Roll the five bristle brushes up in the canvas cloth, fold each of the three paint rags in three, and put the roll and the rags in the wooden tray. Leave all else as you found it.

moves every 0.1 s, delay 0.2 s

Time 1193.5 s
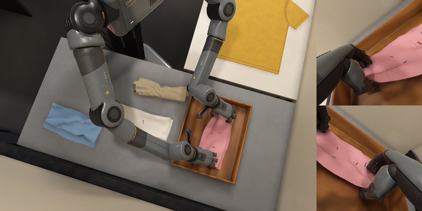C578 R558783252513599504595489469056t517510623i527583624m506581625r484582621e460689282 L577784295508599490405511531057t517490624i527417625m506416624r484419621e564710393

R501500501501500502500
R502499500500500502500 L501500500501500502500
R502499499500500502500 L501500500501500503500
R502499499501500502500 L501499500
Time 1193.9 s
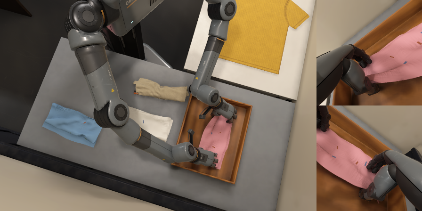C578 R558783252506600506595496469058t517509623i527584624m506584625r484584621e465686282 L578784295502600492405504531059t517491624i527416625m506416624r484416621e565710393

R501500500501500502500 L501499500500500502500
R501499500 L501500500
R501499500500500501500 L501500500501500501500
R501500500500499502500 L501499500501500501500
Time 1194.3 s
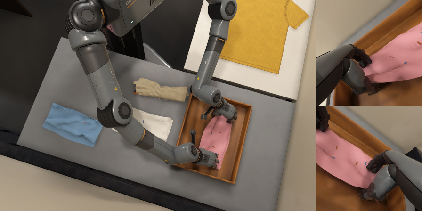C578 R558783252503600507595499469058t517509623i527584624m506584625r484584621e468684282 L578784295498600493405500531058t517491624i527416625m506416624r484416621e565709393

R501500500
R501499500501500501500 L501500500500500501500
R501499499
R501499499500500501500 L501499500500500501500
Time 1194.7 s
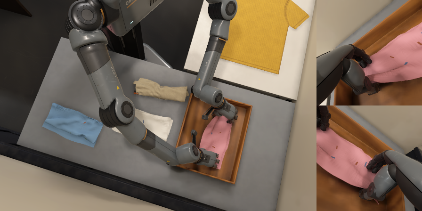C578 R559783252501600507595501470058t517509623i527584624m506584625r484584621e469683283 L578784295497600494405499531058t517491624i527416625m506416624r484416621e565709393

L501499500501500501500
hold
hold
hold
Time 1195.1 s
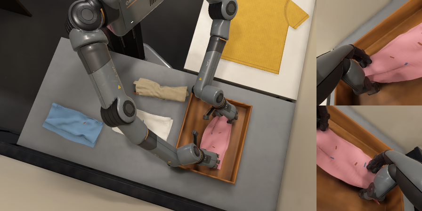C578 R559783251500600507595503469058t517509623i527584624m506584625r484584621e470683283 L579784295495600494405497531058t517491624i527416625m506416624r484416621e565709393

hold
R501501501 L500501500
R501502500
R500502500 L500501500
L500501500
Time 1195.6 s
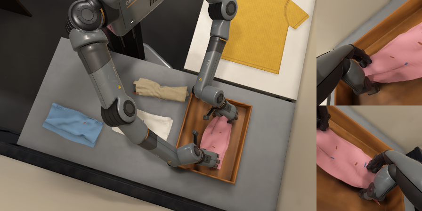C578 R559783251500600507595503469058t517509623i527584624m506584625r484584621e471683283 L579784295495600495405497531058t517491624i527416625m506416624r484416621e565709392

R500501500 L500501501
L500501501
hold
hold
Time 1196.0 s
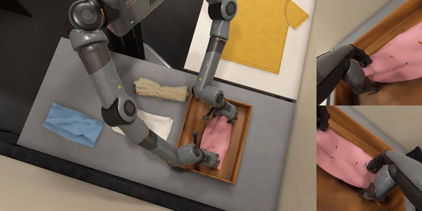C578 R559784251500600507595503469058t517509623i527584624m506584625r484584621e471684284 L579784295495600495405497531058t517491624i527416625m506416624r484416621e565709392

hold
R499501500
L500501500
R500502500
R500503500 L500501500m500500501
R502502500 L502502499
R504502499 L504502499
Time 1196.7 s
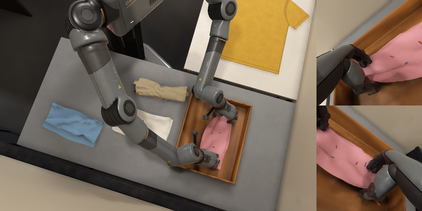C578 R559784251500600507595502469058t517509623i527584624m506584625r484584621e471684284 L579784295495600495405497531058t517491624i527416625m506416624r484416621e565709392

R507502498m500501500 L506501498
R509502497m500502500 L508501497
R510502497m500503500 L509502497m500498500
R510502497 L510502497m500497500
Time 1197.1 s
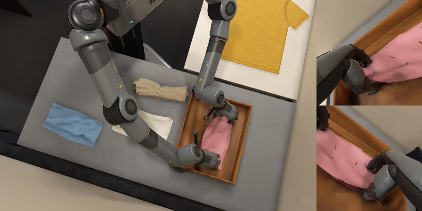C578 R560784251500600507595502469057t517509623i527584624m506582624r484584621e472686285 L580784295496600495405497531057t517491624i527416625m506418625r484416621e565709392

R510502497m500504501 L510501497
R510502497 L509501497m500496501
R508502498 L508501497499500500500
R507502499 L506501498m500497501
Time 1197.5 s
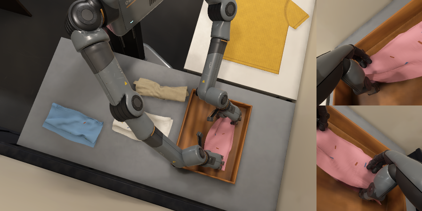C578 R565784249500600507595502469057t517509623i527584624m506583624r484584621e477689289 L584785293495600495405497531058t517491624i527416625m506417624r484416621e565708391

R504502499m500504501 L504502499
hold
Rm500504501
hold
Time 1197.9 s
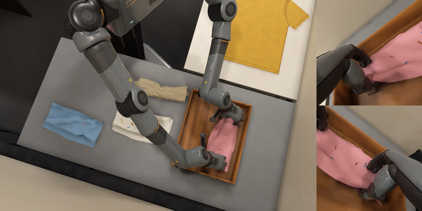C578 R567784248500600507595502469058t517509623i527584624m506583624r484585621e480693293 L586785292496600494405498531058t517491624i527416625m506416625r484416621e565708390

Rm500504501 L501501500t500497500i500503500m500502500r500503500
Rm500504502 L501498500t500492500i499508500m500508500r501508500
L500494500t500488500i499512500m500512500r501512500
L500489500t500489500i499512500m500512500r501512500e508495501
L501487500501500501500t500497500i500502500m500501500r500505500
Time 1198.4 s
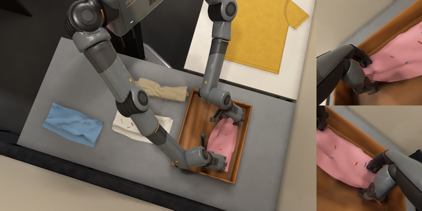C578 R568784248500600507595502469058t517509623i527584624m506584624r484585621e480693293 L586784293496600494405498531053t517488624i527419625m506418625r484419621e565707390

L501489499t501488498i499507499m500504499r500505500
L501493499500500500500t499500500i500503500m500503500r500502500
L501496499t499500500i500501500m500502500
L502499499500500499500t500493498i500504499m500503499r500504500
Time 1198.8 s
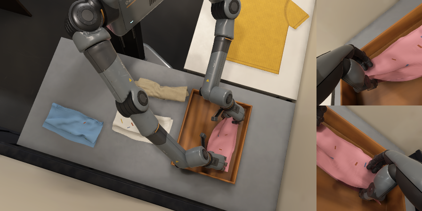C578 R568784248500600507595502469058t517509623i527584624m506584625r484585621e480693293 L586780293495600494405497531035t517479624i526428625m506427625r485429621e568705391

L502500498t500499500i500501500m500501500r500500499
Rm500505500 L502501498500500499500t501495499i500503499m500502499r500504500
L502500498499500499500t501490498i499506499m500504499r500503500
Lt500502501i500498501m500500501r500498500
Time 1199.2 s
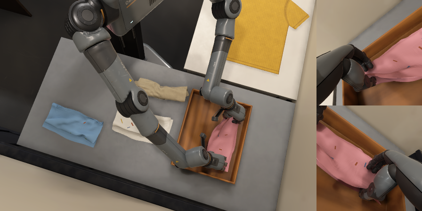C578 R568784248500600507595502469058t517509623i527584624m506584625r484585621e480693293 L587778293496600494405498531023t517472622i525433624m506431624r486433621e568705391

L502501500500500499500m500499501
Rm500503501 L502502500t499508502
L501505499499500498500i500499500
R500502501 L500508499
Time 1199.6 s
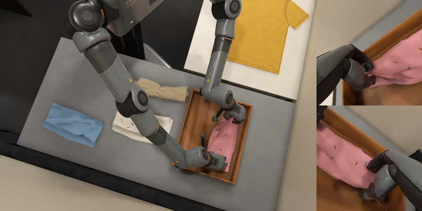C578 R568784248500600507595502469059t517509623i527584624m506585624r484585621e480693293 L588778292498600494405500531023t517471623i525433625m506432625r486433621e568705391

Rm500502501 L500509500500500498500
L500509500500500498500
L500509500499500498500
Rm500502501 L500508499499500498500
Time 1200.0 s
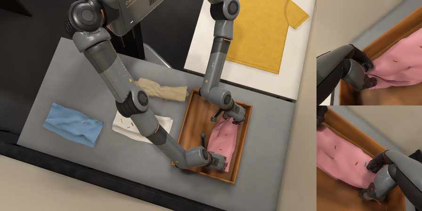C578 R568784248500600507595502469059t517509623i527584624m506585625r484585621e480693293 L588780292500600493405502531027t517475624i525432625m506432625r485431621e566706390

L500508500
L500507500499500499500
hold
Rm500501500 Lt501500500
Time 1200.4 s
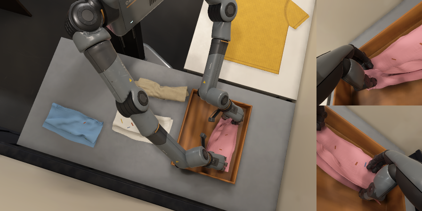C578 R568784248500600507595502469058t517509623i527584624m506585625r484584621e480693293 L588784292503600492405505531027t517475624i525432625m506432625r485431621e564708390

hold
Rm500500501
Rt500498500i500503500m500502500r500502500 Lt501503500i500497500m500497500r500498500
Rt500492500i501508500m500509500r499508500 Lt502510500i501492500m500492500r499492500
R499503501t500491500i501509500m500511500r499508500 Lt502517500i501487500m500487500r499487500
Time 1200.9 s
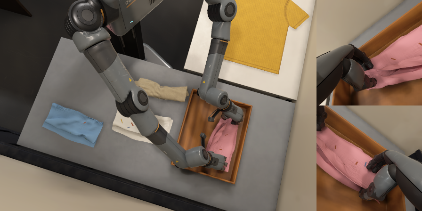C578 R568784248500600507595502469059t517509623i527584624m506585625r484584621e480693293 L588784292503600491405506531027t516475623i525432625m506432625r485431621e564708390

R499502501501500501500m500512500 L499505501t502523499i501486500m500485500r499486500
R498502501m500509500 L498504501t501521499i501490500m500490500r499490500
R497502501t500499500m500507500 L497503501501500500500t500516499
R497502501 L498501501t499504500m500498500
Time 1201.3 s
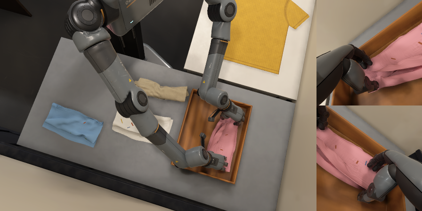C578 R567784248500600507595502469075t517501623i528592624m506593624r483592621e480692292 L588785292503600491405506531052t518488623i527419625m506419625r484419621e564708390

R497502501m500503500 L498500501t499494501i500503500m500502500r500504500
R497502501m500501500 L498501501500500501500t499483501i499507499m500505499r501507500
R498502501m500499501 L498501500t500475500i499512499m500508499
R498502501m500497501 L498501500t501476498i499512499m500508499r500505500
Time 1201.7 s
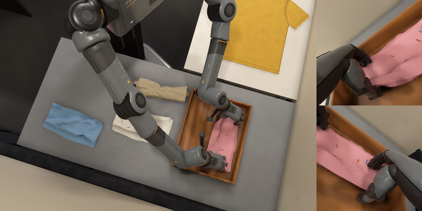C578 R566784249500600507595502469079t517500623i528593624m506598624r483593621e479691291 L587785293503600492405506531069t518499623i527415625m506414625r484415621e564708390

Rm500496501 L498501501t501486499m500507500r501506500
Rm500495501 L497501501t500496499i500506500m500508500r501509500
Rm500494501 L497501501t499501500m500507500r501510500
Rm500493500 L497501501500500501500t499502500m500506500r501508500
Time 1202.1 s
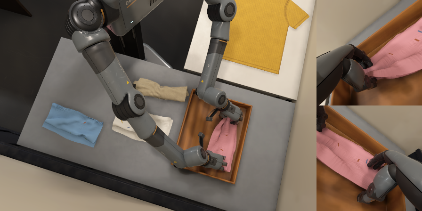C578 R566784249500600507595502469079t517500623i528593624m506599624r483593621e478690290 L586785293503600492405505531035t518476623i526427624m506422624r485422621e564709391

Rm500494500 L498501501t499503501r501506500
Rm500494500 Lm500503501
L499501500r500503500
Lt500501500
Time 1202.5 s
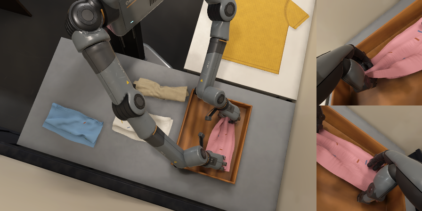C578 R566784249500600507595502469077t517500623i528593624m506594624r483593621e478690290 L584785293502600492405505531029t517476623i525432624m506429624r486433621e564709392

Li500501501m500502500r500502500
Rm500498501
L499501500501500501500
Rm500499501 L498500500t500501500i500498500m500499500r500498500
